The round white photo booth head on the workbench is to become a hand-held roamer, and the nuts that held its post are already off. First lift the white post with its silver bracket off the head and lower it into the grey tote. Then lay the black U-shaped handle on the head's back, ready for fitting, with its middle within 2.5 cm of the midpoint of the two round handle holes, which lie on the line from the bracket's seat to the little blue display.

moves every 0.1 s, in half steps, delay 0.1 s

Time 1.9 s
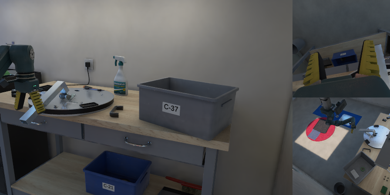C515 R383576469500600500407500537092e375541398

hold
B504500500
B513500500
B526500500
B540500500
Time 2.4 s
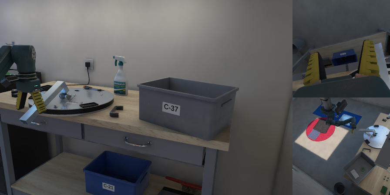C515 R385576473500600500407500537092e377541403

B550500500
B558500500
B562500500
B563500500
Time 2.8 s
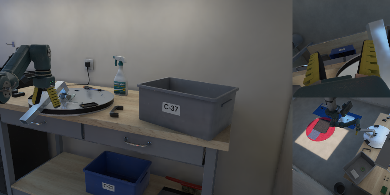C515 R394576496500600500407500537092e386541425

B562500500
B557500500
B550500500
B540500500
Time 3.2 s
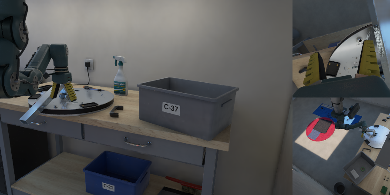C515 R402576517500600500407500537092e393541443

B528500500
B515500500
hold
hold
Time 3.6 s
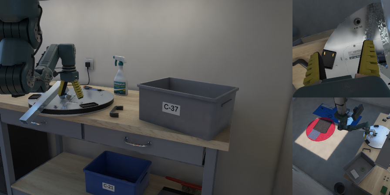C515 R406576527500600500407500537092e398541456

hold
hold
hold
hold
R499494496506500498500
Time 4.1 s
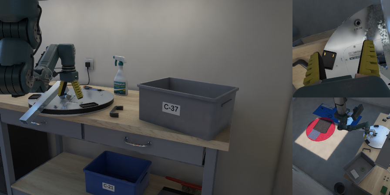C515 R406576526500600500407500537092e398541456

R498484494513500495500
R496474489522500491500
R493466488530500489500
R488466485534500487500
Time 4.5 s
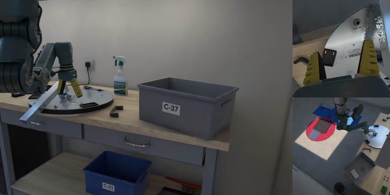C515 R405572525503599510407500536092e398541450

R480466488534500487500
R468472495533500485500
R454476503534500487500
R433484515532500488500
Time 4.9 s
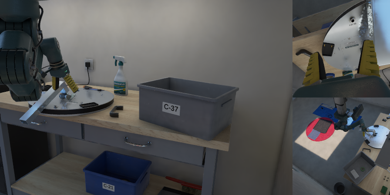C515 R400565523515592537407500536092e400545435

R415494524528500489500
R409502531522500491500
R419506529517500494500
R440506523512500498500
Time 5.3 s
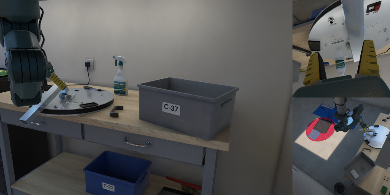C515 R382563528522582554407501537092e398548438

R463504514508498499500
R484504504
hold
Re490528512
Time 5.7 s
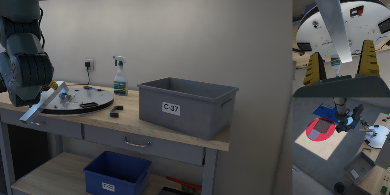C515 R375564531523579558407500536092e397548439

hold
Re490518508
hold
hold
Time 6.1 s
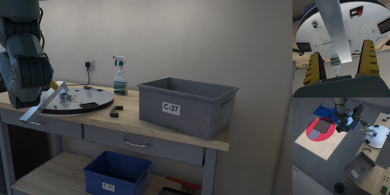C515 R375564531522579558407500536092e396551440

R502506506500500500482
R504516511
R506528521
R511536528
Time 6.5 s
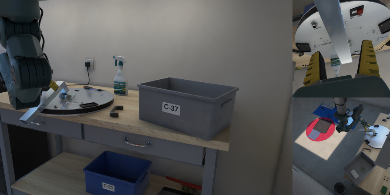C515 R376566532522579558407500536084e396551440

R510538532
R511540528500498500500
R509530522
R506520515
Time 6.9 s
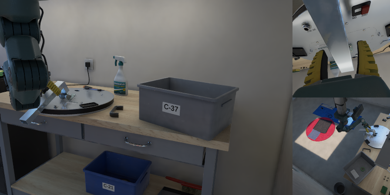C515 R378575539522579557407500536074e395553442

hold
hold
hold
hold
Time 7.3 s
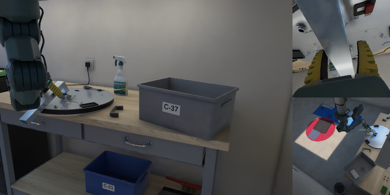C515 R378576540522579558407500536074e395554443

R500500500500500500460
R500500500500500500460
R500500500500500500460
R500500500500500500460
R500500500500500500460
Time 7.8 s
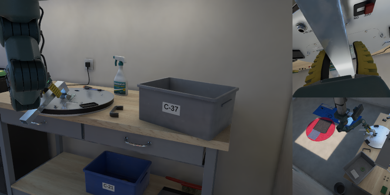C515 R378576540522579558407500536047e395554443

R500502500500500500460
R501502502500500500490
R501502502500500500490
R501502502500500500490
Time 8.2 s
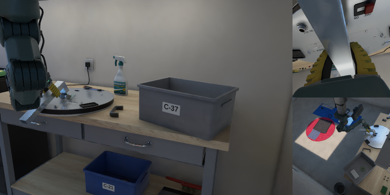C515 R379576540522579558407500536043e395554443

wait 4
R501492502
R501478502
R503452501
R506432500502504499500
R528422496500510500500
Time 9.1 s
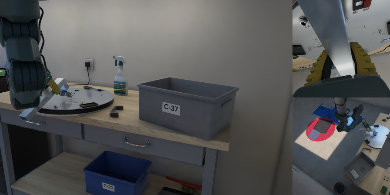C515 R379568540523579557407500537043e394552445

R554424490501518502500
R579436487501528502500
R593452481498534501500
R600456481497534499500
